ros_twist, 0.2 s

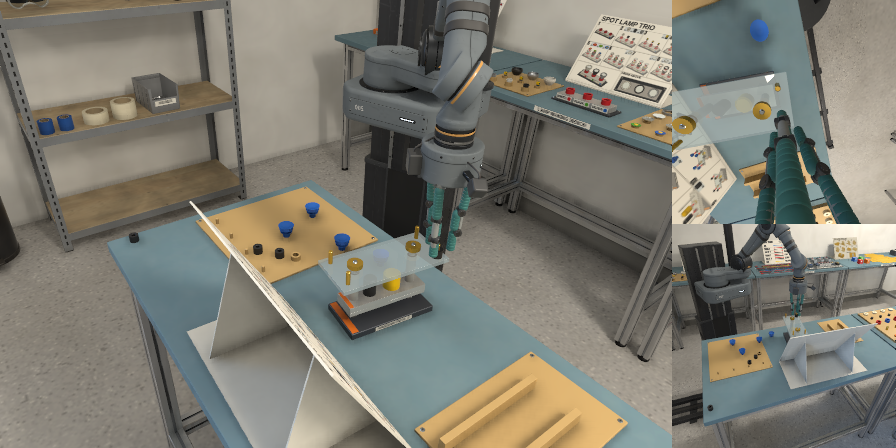R 419 325 144, 0 0 -100, -99 -11 0, 31. Base. Camera 1168 622 678, -69 -48 -54, -58 81 2

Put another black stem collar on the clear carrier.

twist: {linear: {x: 0.009, y: -0.018, z: 0.107}, angular: {x: 0.00, y: 0.00, z: 0.00}}
gripper: {position: 0.035}
cmd_vel: {linear: {x: 0.000, y: 0.000}, angular: {z: 0.00}}
